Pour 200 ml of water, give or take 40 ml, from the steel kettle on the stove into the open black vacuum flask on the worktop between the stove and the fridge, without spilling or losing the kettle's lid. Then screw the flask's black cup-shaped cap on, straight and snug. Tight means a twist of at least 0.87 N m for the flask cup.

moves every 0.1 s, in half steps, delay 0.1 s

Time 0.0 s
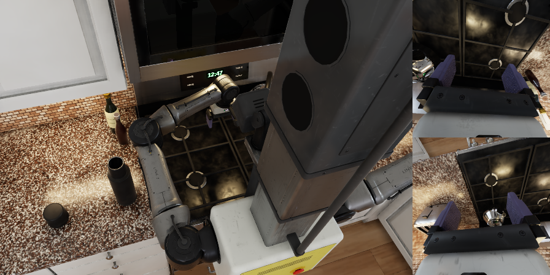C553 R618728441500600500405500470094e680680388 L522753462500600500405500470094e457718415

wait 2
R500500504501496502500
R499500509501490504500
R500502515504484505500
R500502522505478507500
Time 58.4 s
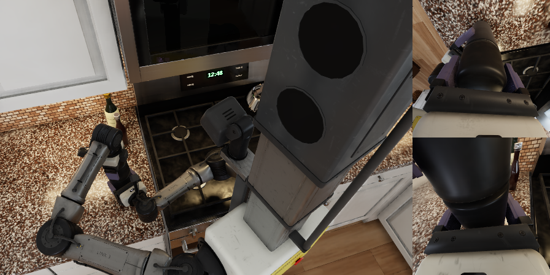C553 R425782414434507575575500566081e522774426 L427761411500600500518500598080e404734335

L503508501500524500500
L503508501500524500500
L502508499500524500500
L502508499502522499500
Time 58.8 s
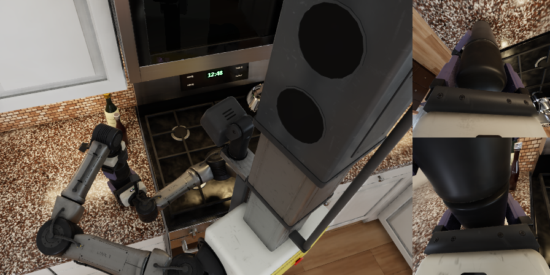C553 R425782414434507575575500566081e522774426 L427761411500600499534501594080e405734335

L502508499502522499500
L503506501500524500500
L503508501500524500500
L502508499502524499500
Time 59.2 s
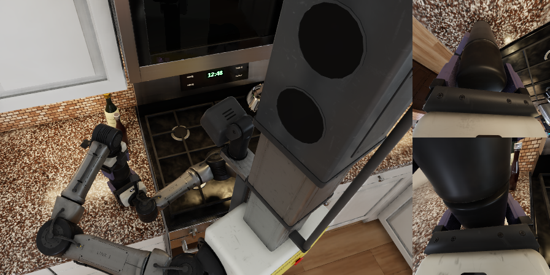C553 R425782414434507575575500566081e522774426 L427761411500600500548501588080e405735335

L502508499502524499500
L504506499500522500500
L504508499500518500500
L502508499500516500500
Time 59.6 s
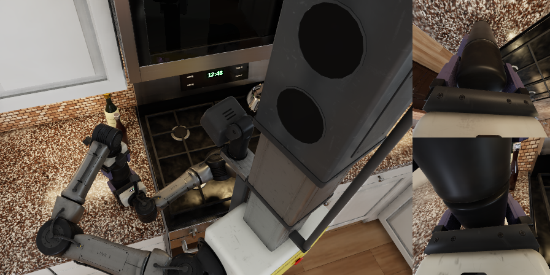C553 R425782414435507576576500565081e521774425 L427761411500600500558500581080e405735335

L502508499500514500500
L502506499500514500500
L504508499500514500500
L502508499500514500500
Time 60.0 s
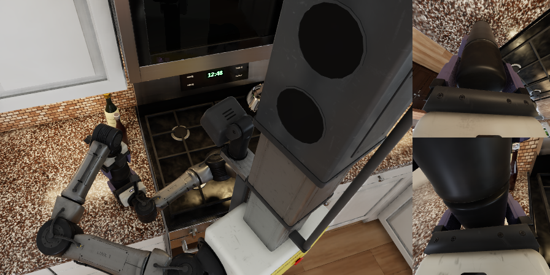C553 R425782414436507576577500564081e521774425 L427761411500600500563500578080e405735335

L504508499500514500500
L502508499500516500500
R502500499500500500500 L502500499500500500500
hold
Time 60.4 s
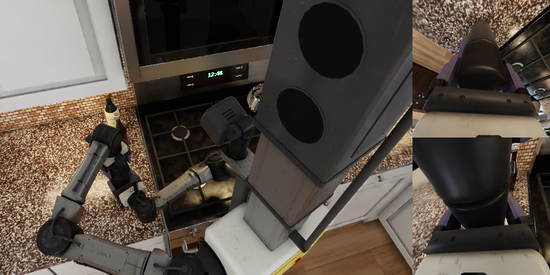C553 R425782414436507577577500564081e521774425 L427761412500600500566500575080e405735335

hold
hold
hold
R500500500500502500513 L500500500500498500514
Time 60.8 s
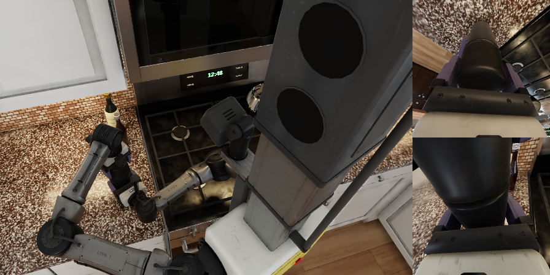C553 R425782414436507576576500565081e521774425 L427761411500600500565500576080e405735335

hold
hold
hold
hold
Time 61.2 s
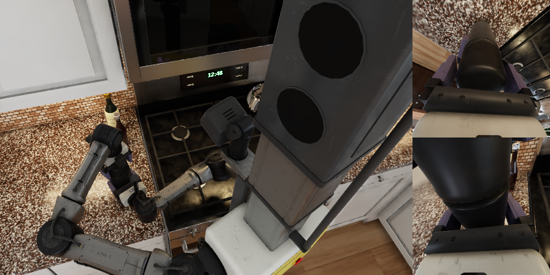C553 R425782414436507577577500564090e521774425 L427761411500600500565501576094e405735335

hold
hold
hold
hold
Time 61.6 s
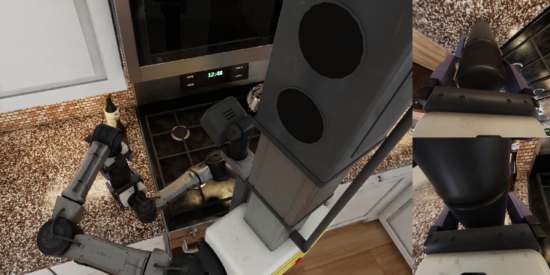C553 R425782414436507577577500564094e521774425 L427761411500600500565500576094e405735335

hold
hold
R505500496 L500494500
R513498489 L500486500e499484498
R521492477e505504502 L500470500e497464499
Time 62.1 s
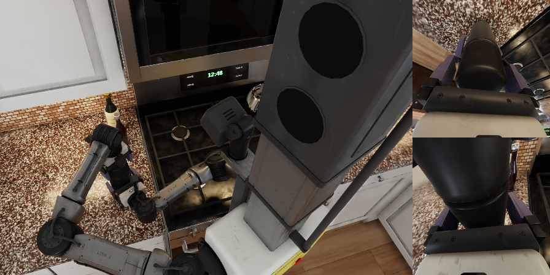C553 R426782413436507577577500564094e522774425 L427760411500600500565500576094e405734335

R530484467e500506500 L500456500e497448499
R537474457e501508504 L499446496e499440496
R540460454 L502436493e500428489
R539460457 L499440481e499440481
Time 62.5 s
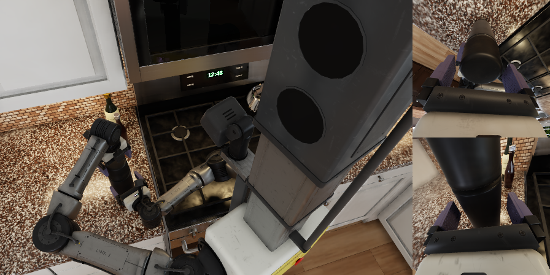C553 R432777406436507577577500564094e522775425 L427751411499600500564501576094e404721334

R535460458 L498442468e498452473
R529466465 L499454464e498456467
R520476475 L499466470e498470473
R513486489 L502480482e499486486
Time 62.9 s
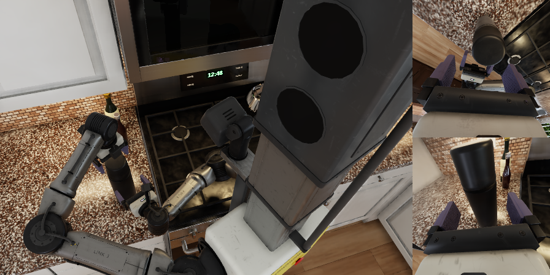C553 R439770398436507577577500564094e521774425 L427740405499600500564501576094e404712328

Le499496492
hold
hold
hold
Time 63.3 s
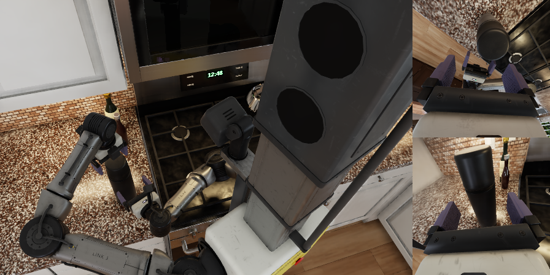C553 R440769397436507577577500564094e521774425 L427739403500600500564500576094e404712328

hold
hold
hold
hold
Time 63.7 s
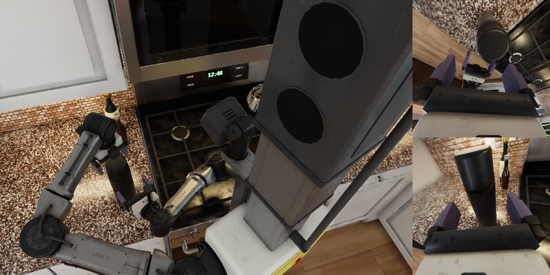C553 R440769397436507577577500564094e521774425 L427739404500600500564500576094e404712328

hold
hold
hold
hold
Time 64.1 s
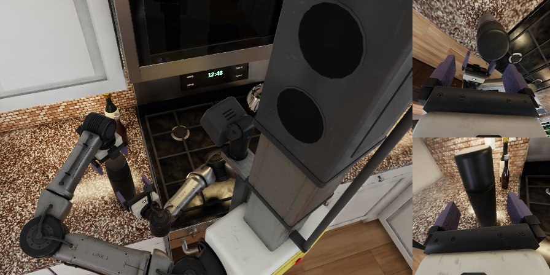C553 R440769397436507577577500564094e521774425 L427739404500600500564500576094e404712328

done
